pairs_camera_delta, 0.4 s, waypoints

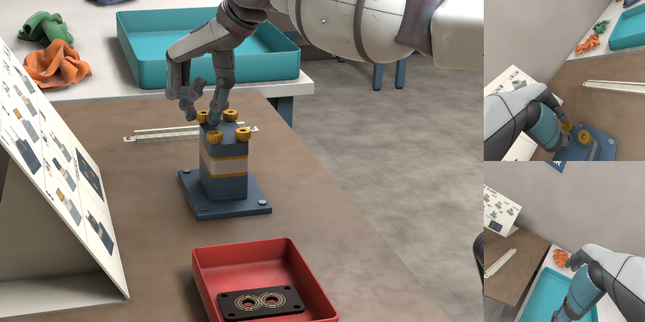R 56 -595 1699, -1 92 40, -99 4 -12, 119, tips 21 -14 152, 30 130 154, 6 130 155. L -65 -80 1298, 0 92 40, 92 16 -36, 9, tips 20 -37 154, 24 -78 155, 9 -54 93. Camera 585, 1 -92 -40

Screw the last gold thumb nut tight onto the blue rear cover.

R: position x=+0 y=+0 z=+1 rotation rx=+0.1 ry=+0.1 rz=-0.2 | L: position x=-1 y=-1 z=+2 rotation rx=-0.2 ry=+3.7 rz=+2.2 grip=-9 thumb thumb_x=+3 thumb_y=-17 thumb_z=-5 index index_x=+2 index_y=+14 index_z=-5 middle middle_x=+0 middle_y=+1 middle_z=-4
